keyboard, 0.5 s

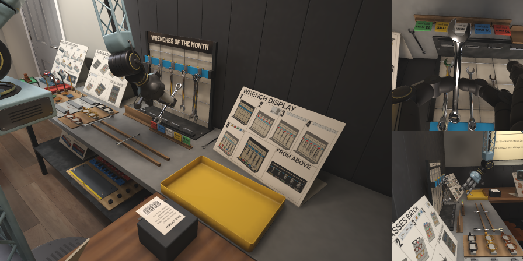R -112 401 963, 44 73 53, -77 -1 64, 3, tips 0 -16 158, 30 96 176, 0 11 160, -30 95 175. Camera 1437, 1 48 88, 100 -3 0

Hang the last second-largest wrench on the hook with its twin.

> d6 r13 w51 i15 l14 x3 thumb 0 1 -1 ring 0 -1 0
